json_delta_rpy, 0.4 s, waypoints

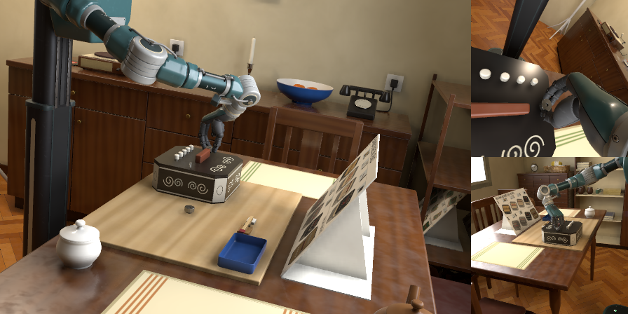R 461 84 875, 1 0 -100, -94 34 -1, 16, tips 15 29 124, 23 63 125, 6 58 124, -10 42 57, -22 41 52. Base. Camera 1133 -1366 1321, -36 89 -28, 90 41 13

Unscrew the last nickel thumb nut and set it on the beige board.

{"arm": {"position": {"x": -2.7, "y": -1.2, "z": 0.7}, "rotation": {"roll": -0.8, "pitch": 0.6, "yaw": 50.9}, "grip": 0.03, "thumb": {"thumb_x": 0.3, "thumb_y": 2.8, "thumb_z": 0.1}, "index": {"index_x": 0.0, "index_y": -1.1, "index_z": 0.0}, "middle": {"middle_x": 0.2, "middle_y": -1.2, "middle_z": 0.0}, "ring": {"ring_x": -0.1, "ring_y": 0.2, "ring_z": -0.1}, "little": {"little_x": -0.2, "little_y": -0.3, "little_z": -0.6}}, "base": {"forward": -0.1, "left": -0.1, "turn_left": 0.0}}
